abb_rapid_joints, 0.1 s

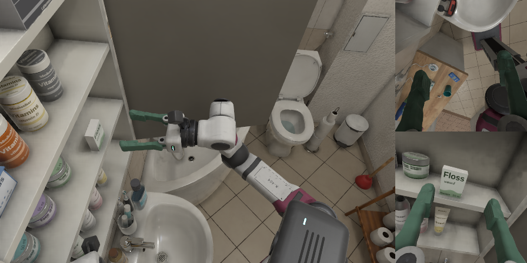R joints 88 13 92 -139 82 12, 512 72 1575, 71 70 -7, 71 -71 0, 76. L joints 16 147 100 -32 97 -170, 271 286 1433, 0 0 -100, 0 -100 0, 100. Torso joints 912. Camera 141 218 2070, 43 -42 -80, -65 -76 5
T_ROB_R: MoveAbsJ [87.9,13.4,92.3,-139.5,82.1,12.2], vmax, fine, tool0;
T_ROB_R: g_MoveTo 76.0;
T_ROB_L: MoveAbsJ [16.1,146.7,99.8,-31.6,97.0,-169.8], vmax, fine, tool0;
T_ROB_L: g_MoveTo 100.0;
Set_torso [911.7];

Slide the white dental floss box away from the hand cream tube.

T_ROB_R: MoveAbsJ [88.1,12.8,91.9,-140.0,81.9,12.0], vmax, fine, tool0;
T_ROB_L: MoveAbsJ [16.1,146.5,99.8,-31.7,97.1,-169.8], vmax, fine, tool0;
